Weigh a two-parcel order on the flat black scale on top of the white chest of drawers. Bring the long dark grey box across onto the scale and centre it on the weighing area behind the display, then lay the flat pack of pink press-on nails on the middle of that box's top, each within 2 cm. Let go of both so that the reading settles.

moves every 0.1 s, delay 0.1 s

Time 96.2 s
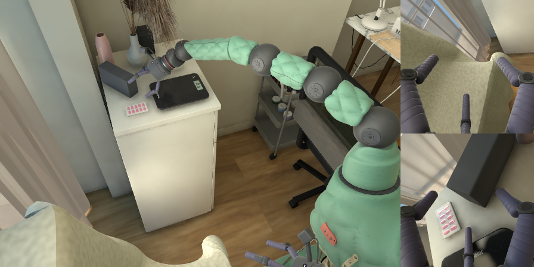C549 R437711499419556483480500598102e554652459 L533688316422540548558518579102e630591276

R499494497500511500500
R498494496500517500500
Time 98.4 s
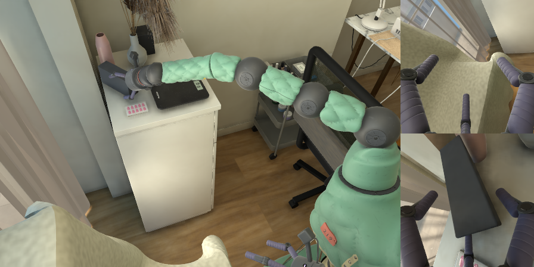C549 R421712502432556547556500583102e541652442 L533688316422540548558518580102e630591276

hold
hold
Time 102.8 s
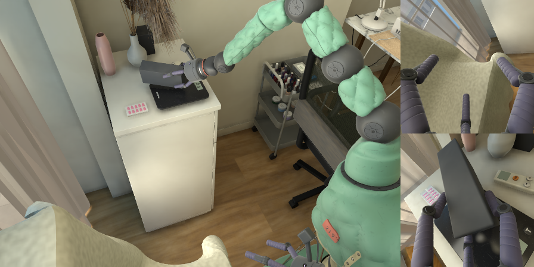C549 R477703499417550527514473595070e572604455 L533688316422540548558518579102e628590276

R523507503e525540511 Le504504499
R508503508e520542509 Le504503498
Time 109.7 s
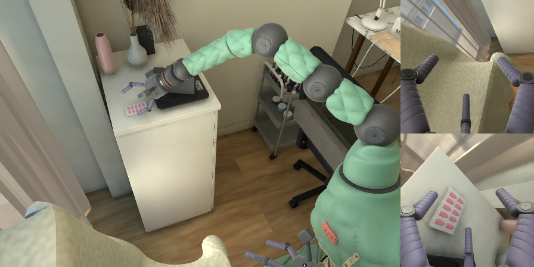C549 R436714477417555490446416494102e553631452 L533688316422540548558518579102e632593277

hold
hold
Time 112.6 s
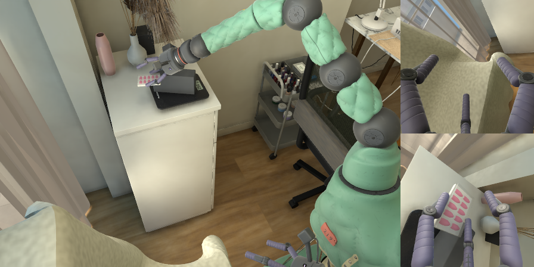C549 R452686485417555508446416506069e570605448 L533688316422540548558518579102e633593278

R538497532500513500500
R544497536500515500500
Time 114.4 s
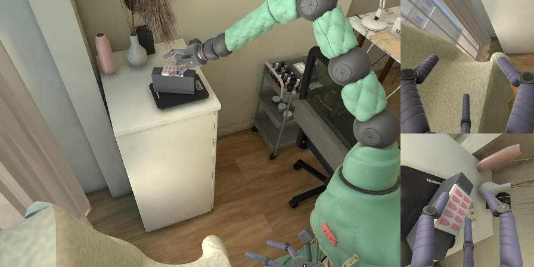C549 R473690504421554527448416518069e579601451 L533688316422540548558518579102e633593278

hold
hold
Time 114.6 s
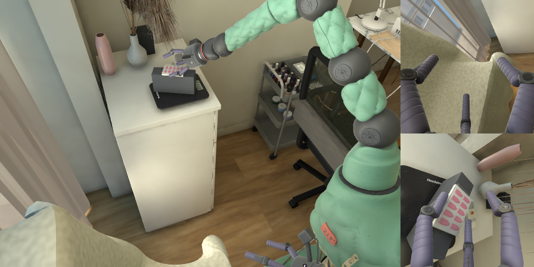C549 R474690504421555527448416518079e579601451 L533688316422540548558518579102e633593278

hold
hold
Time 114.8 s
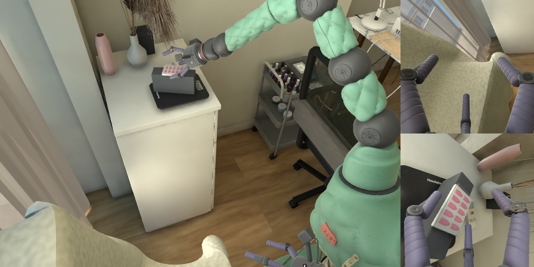C549 R474690504421555527448416518092e579601451 L533688316422540548558518580102e633593278

hold
R504493499
R508486497
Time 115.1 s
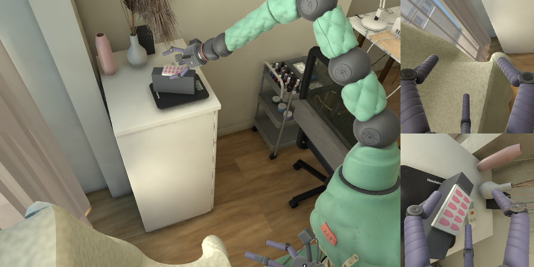C549 R474691504421555527448416518092e579601451 L533688316422540548558518580102e633593278

R516476494
R525469489
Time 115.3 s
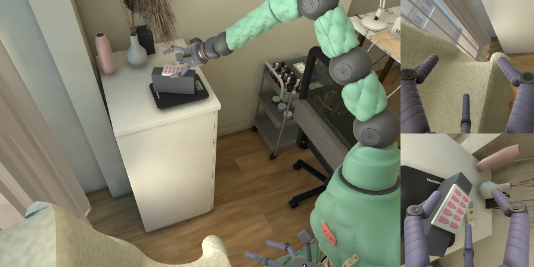C549 R475689504421554527448416517092e580600451 L533688316422540548558518579102e633593278

R534464484
R541465479
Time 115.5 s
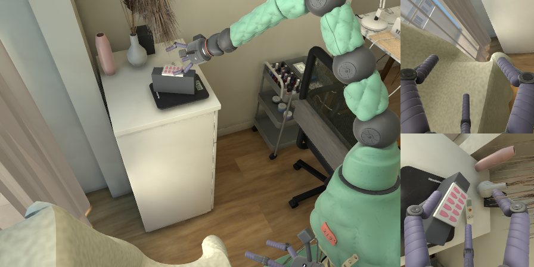C549 R478684502421554527449416518092e583596449 L533688316422540548558518579102e633593278

R545469476
R546473474
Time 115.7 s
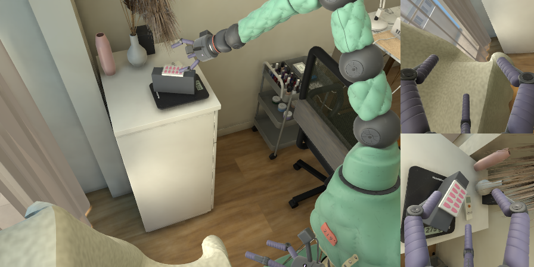C549 R485678499421554527449416517092e589591446 L533688316422540548558518579102e633593278

R543478476
R537482479
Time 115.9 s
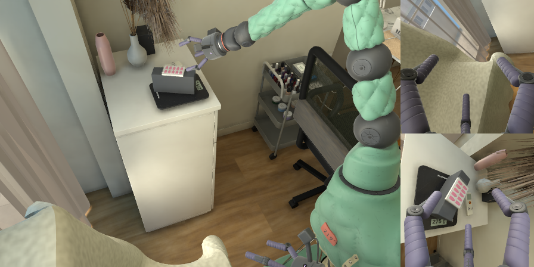C549 R492674495420554527449416517092e595586442 L533688316422540548558518579102e633593278

R527487485
R516492491
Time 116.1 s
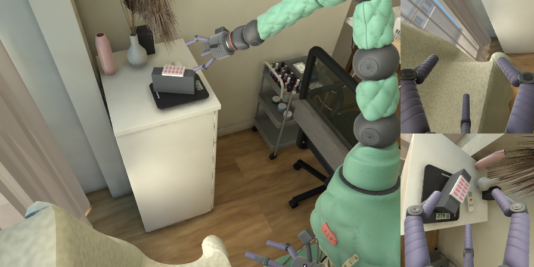C549 R498671492421554527449416517092e600582438 L533688316422540548558518579102e633594278

hold
hold
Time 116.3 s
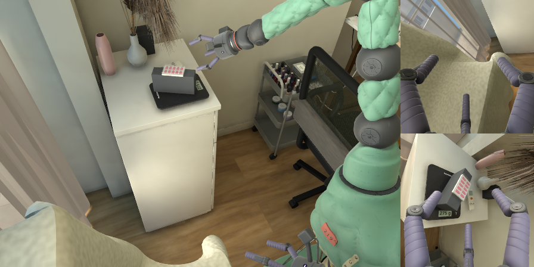C549 R500670490421554527449416518092e603580436 L533688316422540548558518579102e633594278

hold
hold
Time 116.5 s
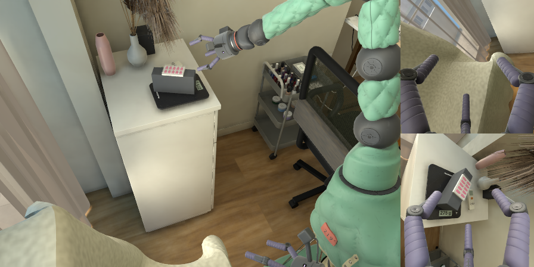C549 R500670490421554527448416518092e603580436 L533688316422540548558518579102e633594278

hold
hold
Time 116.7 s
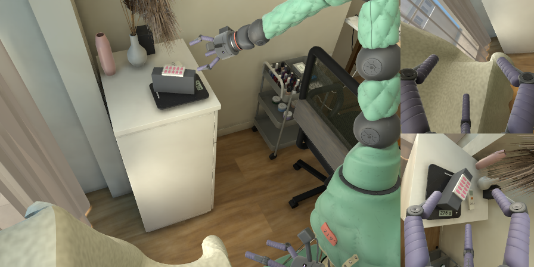C549 R500670490421555527448416518092e603580436 L533688316422540548558518579102e633594278

R501498499
hold
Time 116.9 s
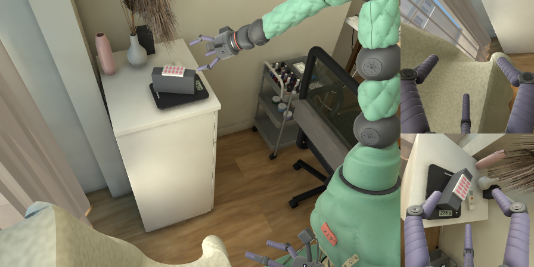C549 R500670490421555527448416518092e603580436 L533688316422540548558518579102e633594278

hold
hold
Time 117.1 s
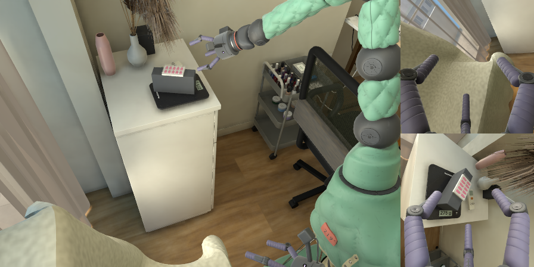C549 R500670490421555527448416518092e603580436 L533688316422540548558518579102e633594278

done
